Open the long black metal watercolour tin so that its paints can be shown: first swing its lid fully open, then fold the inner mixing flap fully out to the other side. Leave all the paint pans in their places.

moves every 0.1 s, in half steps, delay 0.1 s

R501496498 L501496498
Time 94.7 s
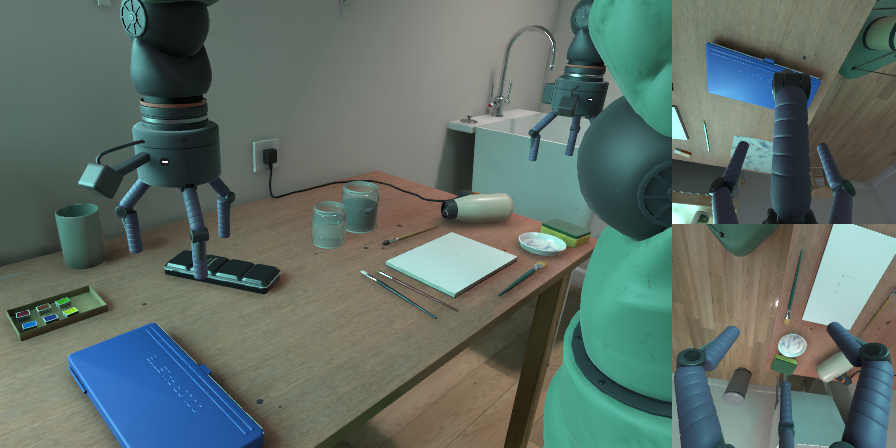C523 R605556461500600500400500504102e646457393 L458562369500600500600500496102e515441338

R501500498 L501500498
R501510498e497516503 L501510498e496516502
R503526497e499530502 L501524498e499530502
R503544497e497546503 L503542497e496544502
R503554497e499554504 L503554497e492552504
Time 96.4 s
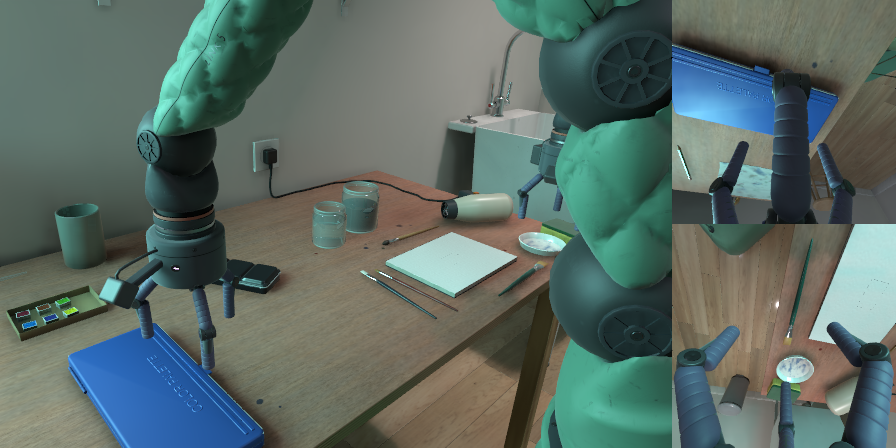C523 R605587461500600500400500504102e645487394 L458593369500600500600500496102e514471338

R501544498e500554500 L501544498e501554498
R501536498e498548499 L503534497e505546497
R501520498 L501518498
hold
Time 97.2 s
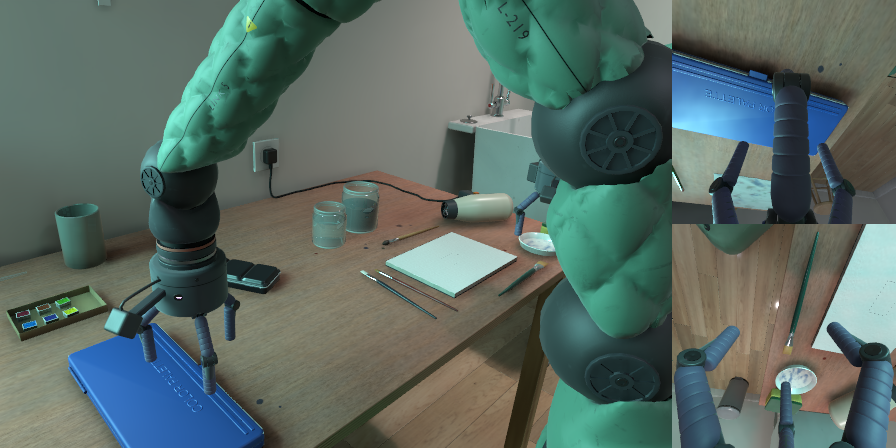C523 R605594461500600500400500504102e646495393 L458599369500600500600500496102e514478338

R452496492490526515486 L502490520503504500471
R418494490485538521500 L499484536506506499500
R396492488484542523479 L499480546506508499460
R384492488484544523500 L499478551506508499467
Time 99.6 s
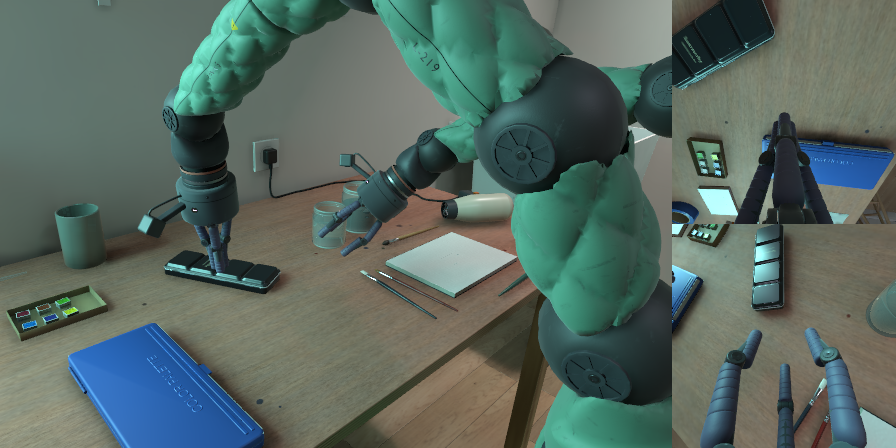C523 R496594454428569508498486599057e601519395 L455590418505599516596500473002e505486354

R385526504486546527500 L499536536507508498500
R404530507486546527500 L499536523506506499500
R428530509487542525500 L500532513506506499500
R458520507490532518500 L502520504
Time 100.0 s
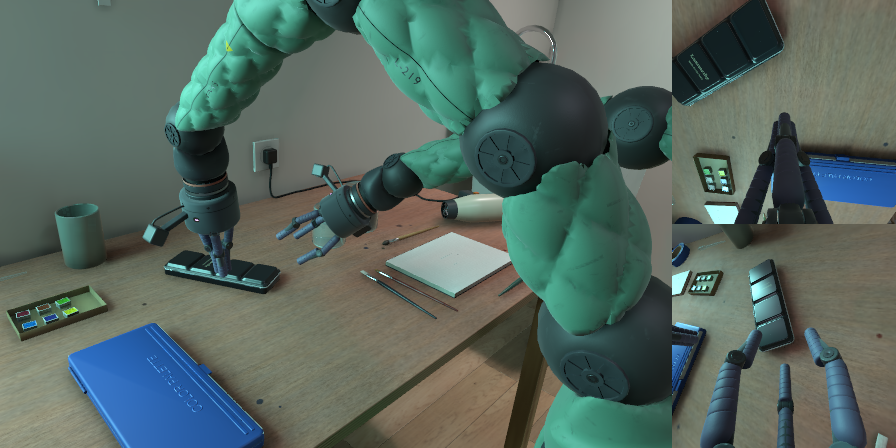C523 R480599455423560520523496597057e591529392 L455596423506598519595500470002e502490357

L503508500
hold
hold
hold
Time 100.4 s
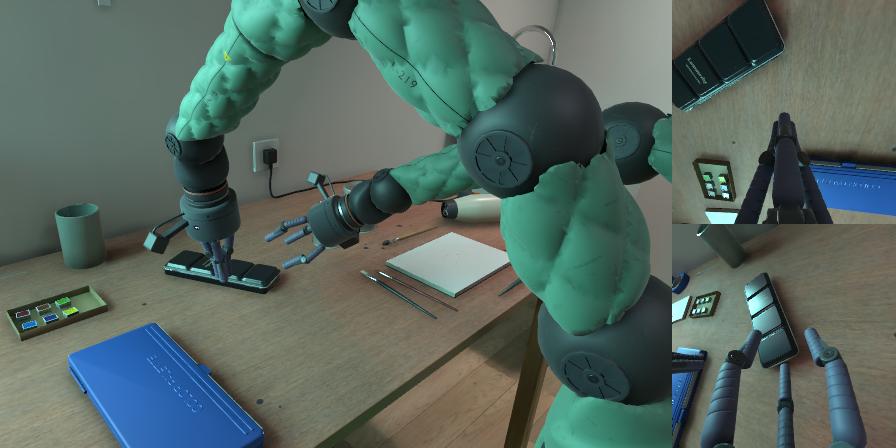C523 R477601456422557525531500595057e589531392 L455598424506598520595500469002e502490357

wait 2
R505494497 L503494497
R505492497 L503492497
hold
R504494495
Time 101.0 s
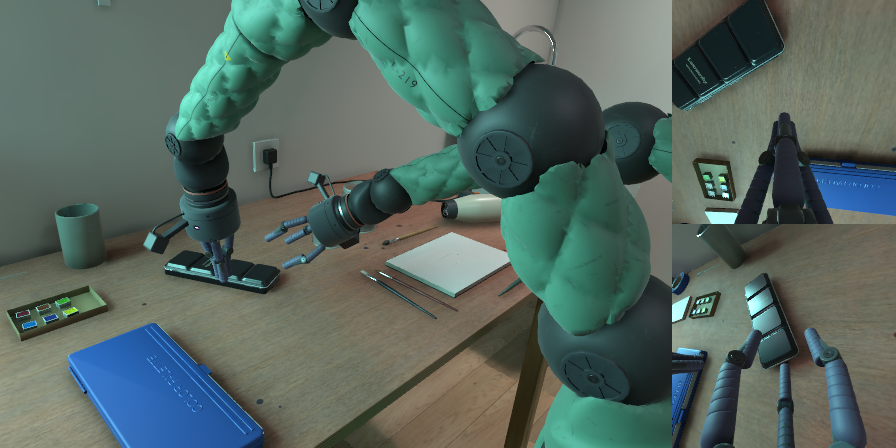C523 R477600456422557525531500595057e589531391 L455598423506598520595500469002e502490357

hold
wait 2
R503498497
R501502498
R501506498
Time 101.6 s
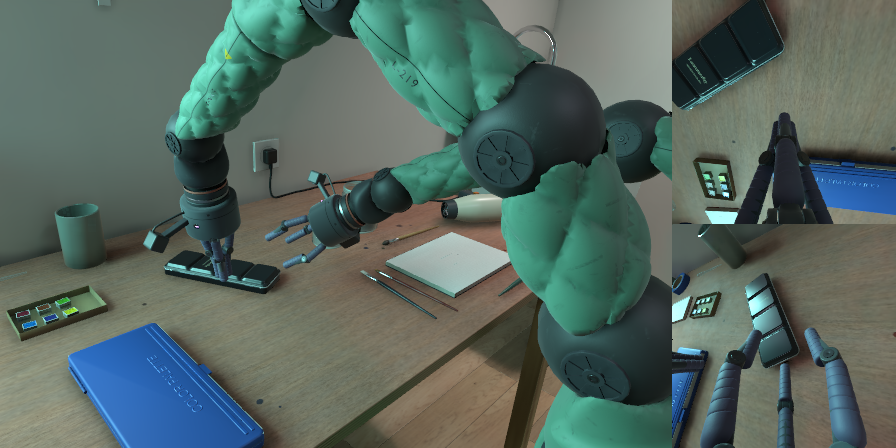C523 R477600455422557525531500595057e589531391 L455597423506598520595500469002e502490357

R500510500
R500512500
R500512500
R500512500
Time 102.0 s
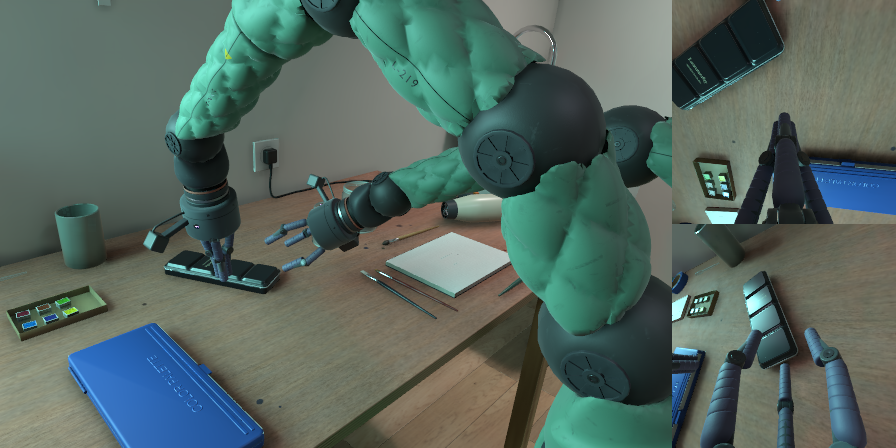C523 R477603456422557525531500595057e589533392 L455597423506598520595500469002e502490357

R502512501
R500512500
R500512500
R500510500
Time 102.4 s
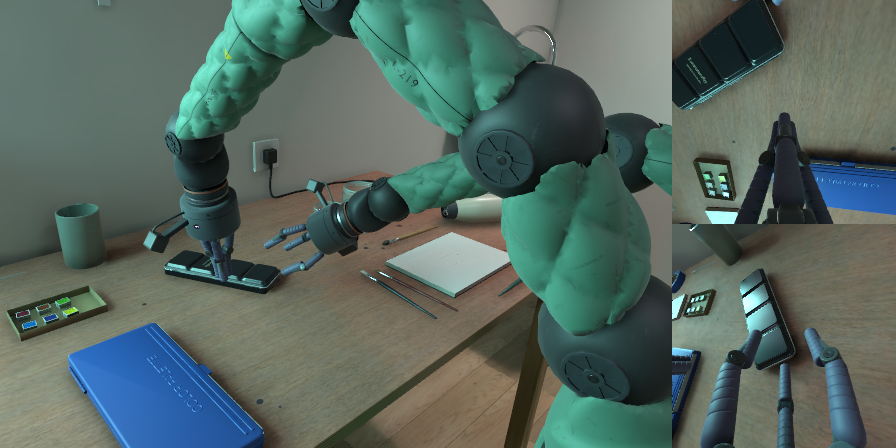C523 R476605456422557525531500595057e588535392 L455597423506598520595500469002e502490357

R501510498
R503508500
R503508497
R503506497
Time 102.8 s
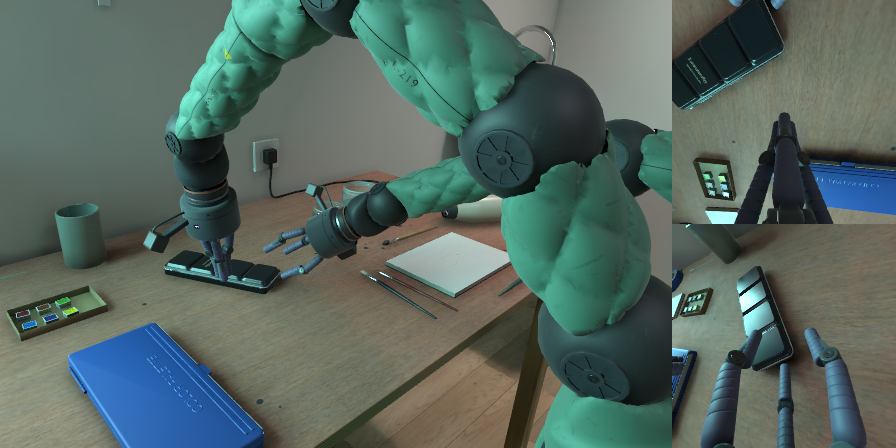C523 R476607457422557525531500595057e588537392 L455597423506598520595500469002e502490357

R503506497
R503506497
R504506498
R503506497
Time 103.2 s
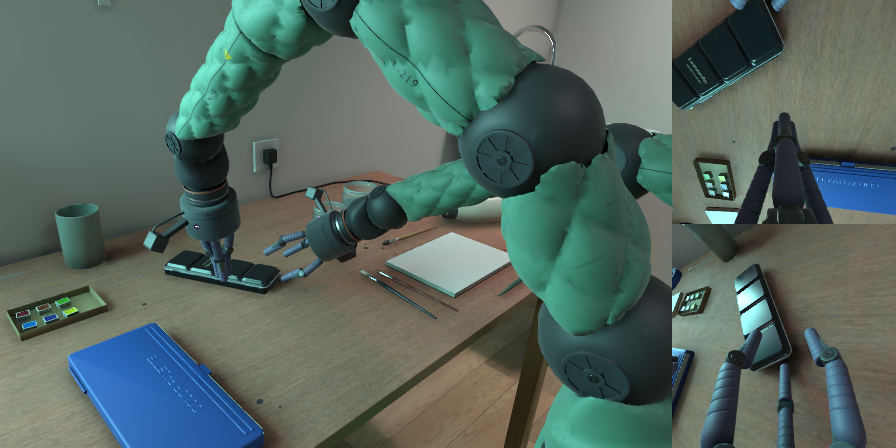C523 R476609457422557525531500595057e588538392 L455597423506598520595500469002e502490357

R503506497
R503496497
hold
hold
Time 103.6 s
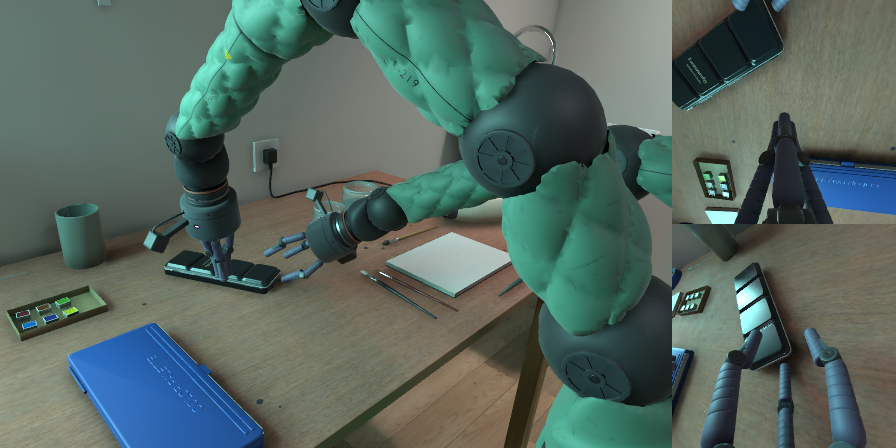C523 R476609456422557525531500595057e588538392 L455597423506598520595500469002e502490357

hold
hold
hold
R497496500
R490496502
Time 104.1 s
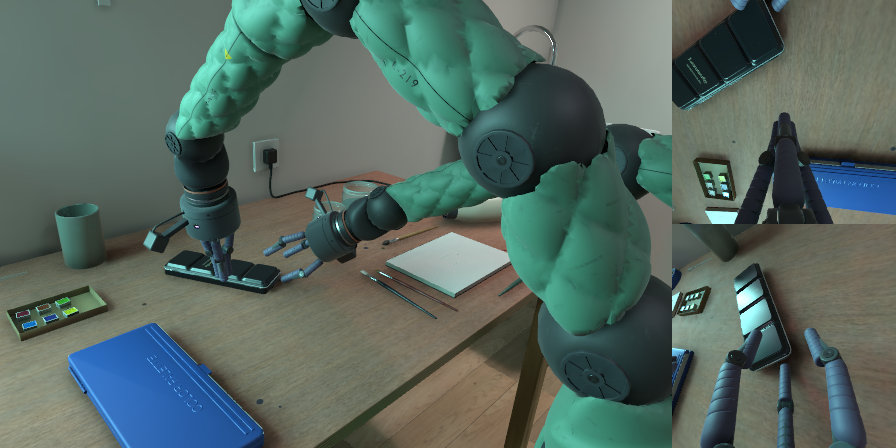C523 R476609457422557525531500595057e588538392 L455597423506598520595500469002e502490357

R487494503
R487490503
R493486502
R497480500
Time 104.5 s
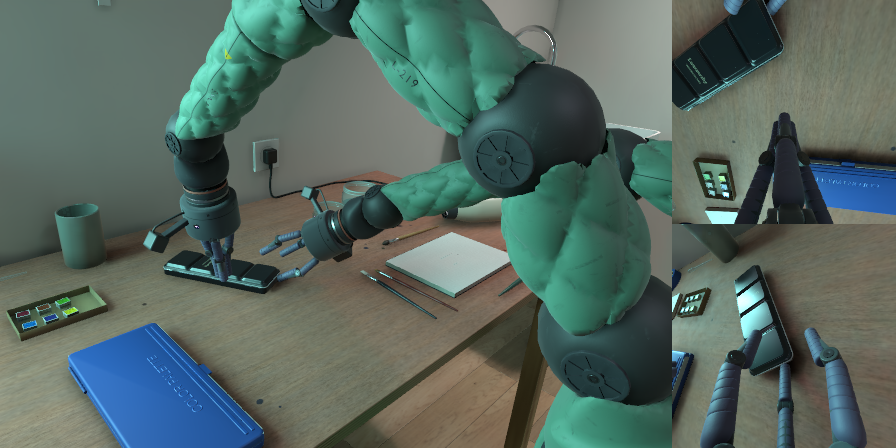C523 R474608457422558525531500595058e586540392 L455597423506598520595500469002e502490357

R497474500
R498470499
R498468496
R498462490
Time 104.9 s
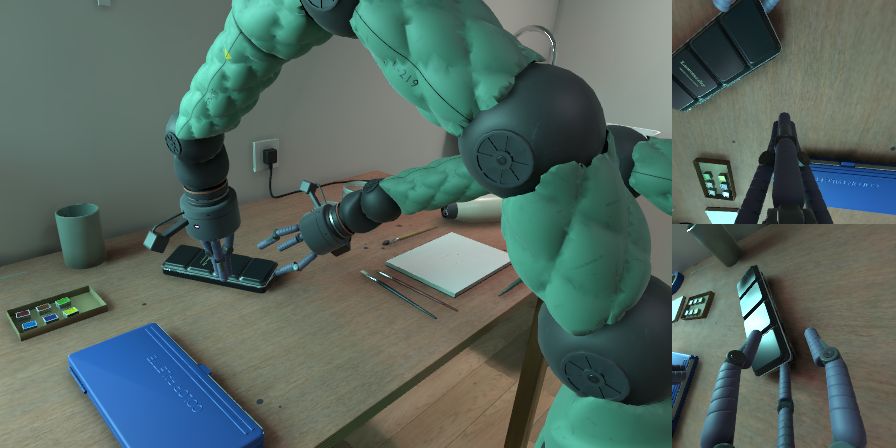C523 R473605458422557525531500595057e586538392 L455597423506598520595500469002e502490357

R494458485 L503502503
R491454480 L505508507
R487456474 L507516514
R484458466 L509520518
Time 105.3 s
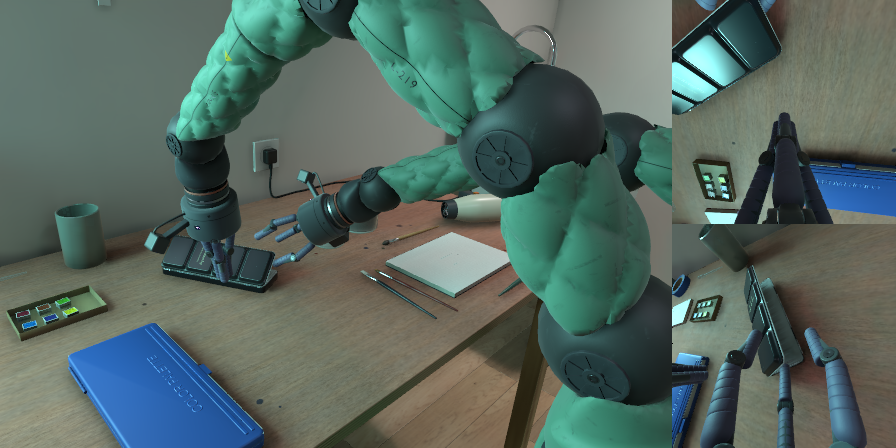C523 R472599456422557525531500595057e586534391 L455598424506598520595500469002e502491357

R480460461 L510518516
R478466454 L508516512
R476476450 L506508508
R476484450
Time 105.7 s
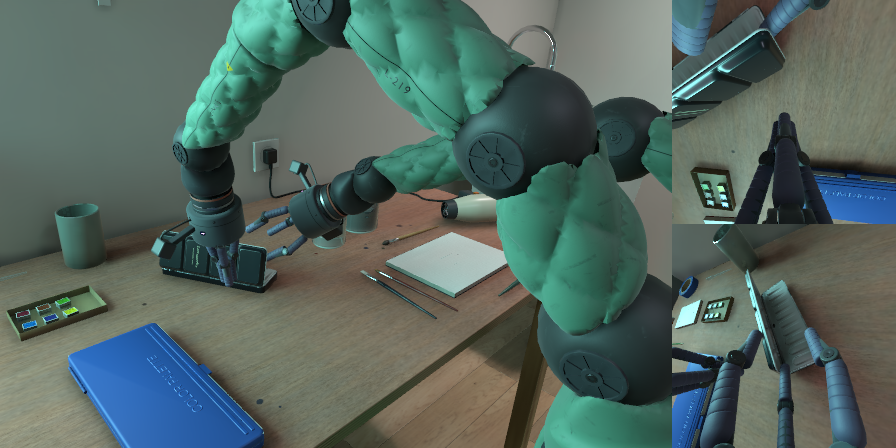C523 R468594449422557525531500595057e584529387 L456602427506598520595500469002e501493360

R478492451
R483496455500500500475 L501498496
R493500474506498499500 L499506489
R504498498511494499460 L495516481
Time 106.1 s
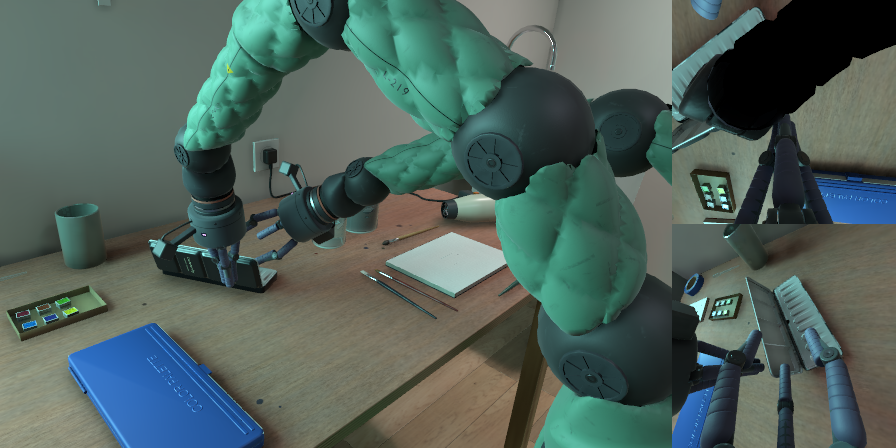C523 R464593442422557526531499595056e582526384 L456603427506598520595500469002e501493360

R514496524514492499460 L493522474
R520496539517490498460 L493524471
R523498545517490498474 L494524472
R523504545518490497500 L495524475
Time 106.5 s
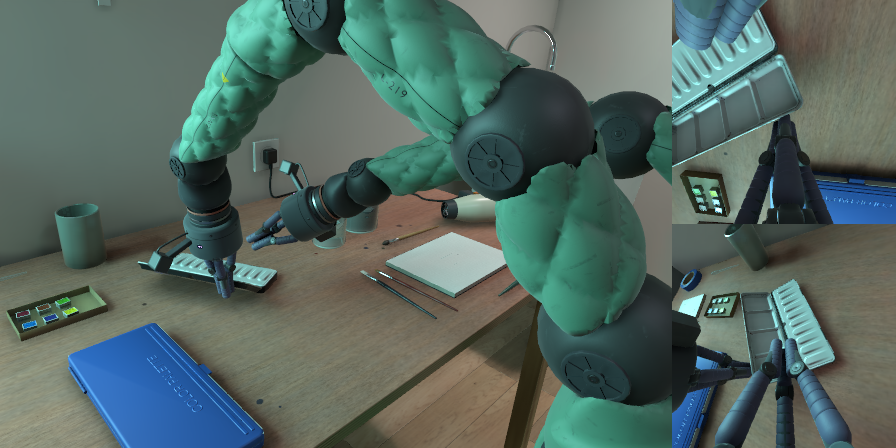C523 R466593446422556526527492596002e583528385 L455606424506598520595500469002e500494360

R523506545520490498500 L495526481
R523510545520490498500 L497526485
R521518541520490498500 L497518487
R521524541518490497500 L499508489
